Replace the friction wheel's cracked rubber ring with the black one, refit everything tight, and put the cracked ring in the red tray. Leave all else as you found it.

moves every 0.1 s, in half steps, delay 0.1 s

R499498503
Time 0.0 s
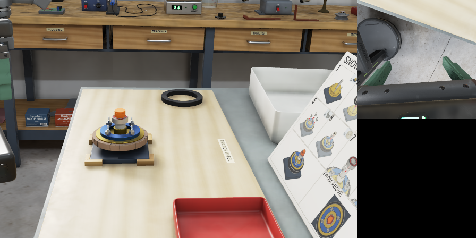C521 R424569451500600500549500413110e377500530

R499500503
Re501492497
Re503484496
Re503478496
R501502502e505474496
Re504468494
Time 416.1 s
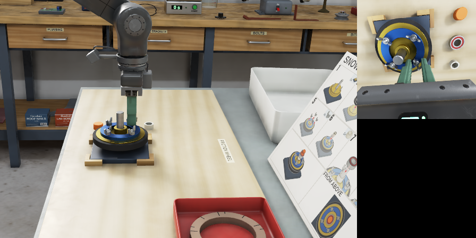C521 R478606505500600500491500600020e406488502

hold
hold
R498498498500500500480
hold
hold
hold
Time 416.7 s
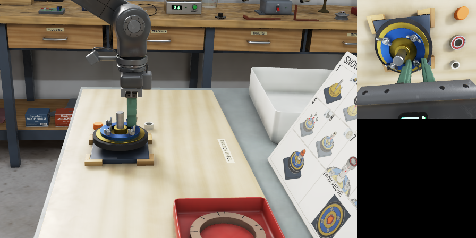C521 R478606505500600500491500600020e406488502

hold
R498500500
R498500500500524500500
R498500500500566500500
R498500500500594500500
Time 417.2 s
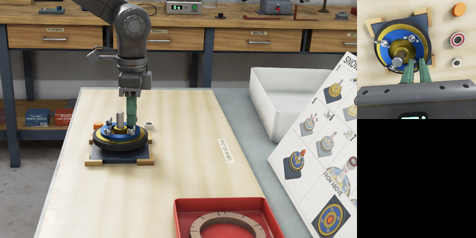C521 R478606505500600500505500600011e406488502

R498500500500602500500
R498500500500604500500
R498500500500604500500
R498500500500604500500
R498500500500606500500
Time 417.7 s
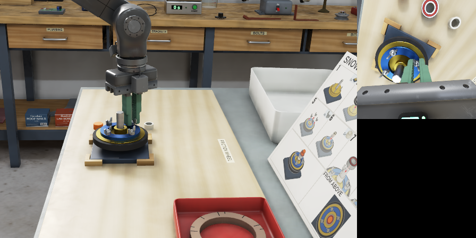C521 R478606505500600500585500553011e406488502

R498500500500606500500
R498500500500604500500
R496500499500604500500
R496500499500604500500
R496500499500604500500
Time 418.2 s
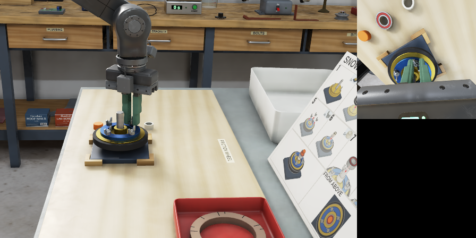C521 R478606505500600500594500467011e406488502

R496500499500606500500
R496500499500606500500
R496500499500604500500
R496500499500604500500
R496500499500604500500
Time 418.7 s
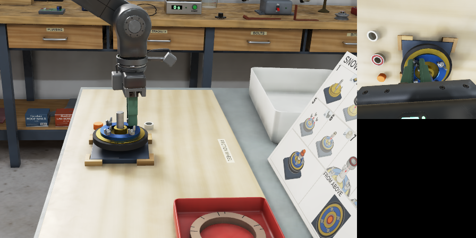C521 R478606505500600500514500401011e406488502

R496500499500604500500
R496500499500604500500
R496500499500606500500
R496500499500606500500
R496500499500604500500
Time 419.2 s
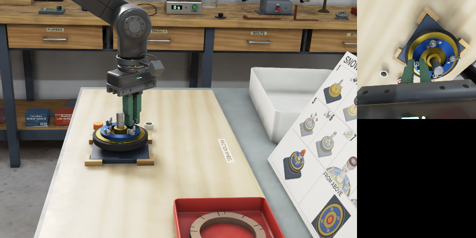C521 R478606505500600500432500427011e407488502

R496500499500604500500
R496500501500604500500
R496500501500604500500
R498500502500604500500
R498500500500606500500
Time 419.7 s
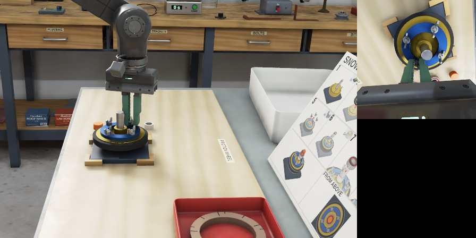C521 R478606505500600500403500526011e407488502

R498500500500606500500
R498500500500604500500
R498500500500580500510
R498500500500538498509
R498500500500510498500
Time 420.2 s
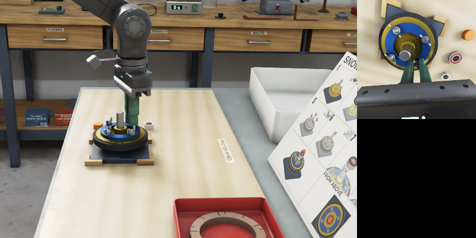C521 R478606505500600500453500588011e407488502

hold
R498500500
hold
R498488500500496500500
R498468500500488500500
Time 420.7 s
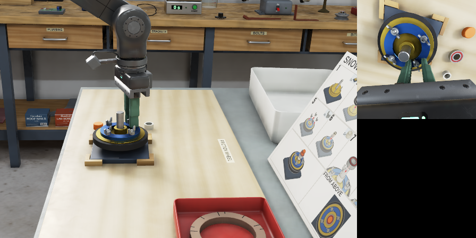C521 R478606505500600500457500590020e407488502

R498466500500464500500
R498482500500430500500
R498496500500408500500
R498498500500400500500
R498498500500400500500
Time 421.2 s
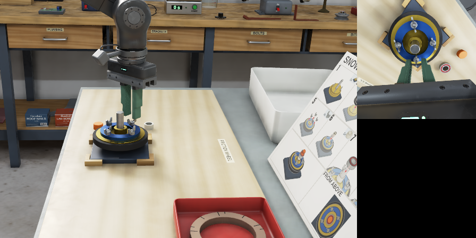C521 R478602505500600500415500553020e404487502

R498498500500400500500
R498500500500400500500
R498500500500400500500
R498498500500400500500
R498498500500400500500
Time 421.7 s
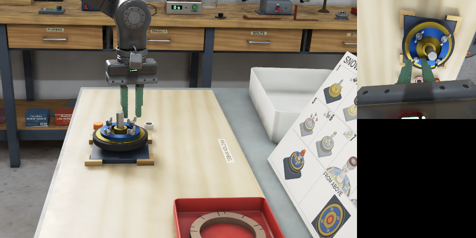C521 R478602505500600500404500471020e404487502

R498498500500400500500
R498500500500398500500
R498498500500398500500
R498498500500400500500
R498498500500400500500
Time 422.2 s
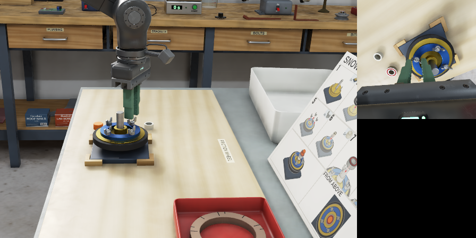C521 R478601505500600500478500402020e404487502

R498500498500400500500
R498498498500400500500
R498498500500400500500
R498498500500400500500
R498500500500400500500
